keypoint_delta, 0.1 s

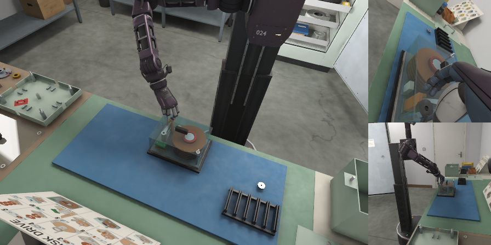R -22 671 650, 0 100 1, 65 1 -76, 34, tips 1 13 104, 20 60 106, 5 60 105, -9 34 55, -18 33 50. Base. Camera 799, 4 74 67, 100 -5 0

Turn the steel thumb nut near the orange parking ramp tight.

R494499521506499498499499506t512505501i500500500m499500500r500500500l500500499 B500500500
